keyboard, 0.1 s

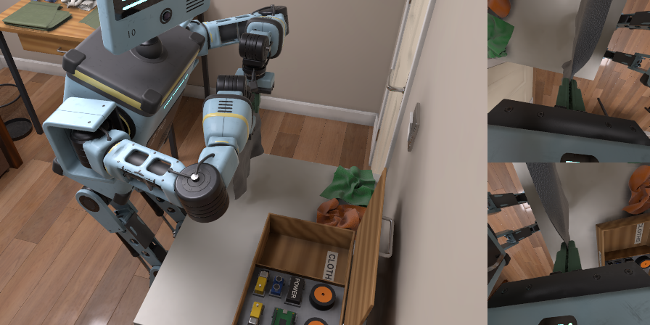R -41 836 929, 0 100 1, 96 1 -28, 2. L 19 834 1127, 1 100 -1, -96 1 28, 3. Base. Camera 1096, -1 69 73, 100 2 0

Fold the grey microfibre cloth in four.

R> x2 L> z2
